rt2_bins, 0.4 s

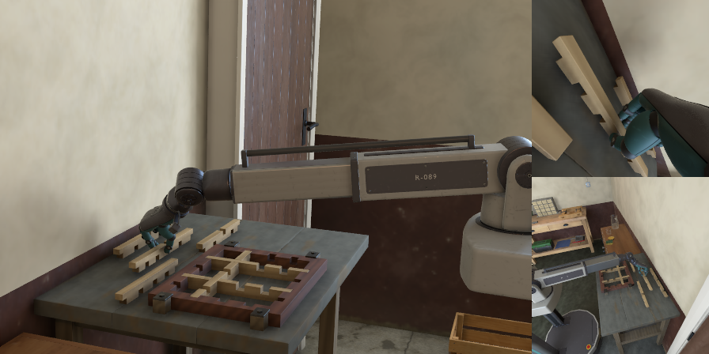R 862 108 25, 3 -46 -89, 100 5 1, 13, tips 15 32 122, 24 60 122, 6 61 123, -8 28 65, -16 31 57. Base. Camera -1 1703 614, 34 -91 -22, -93 -35 3

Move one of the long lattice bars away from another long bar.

0 128 128 124 128 128 128 255 128 128 128 128 128 128 128 128 128 128 128 128 128 128 128 128 128 128
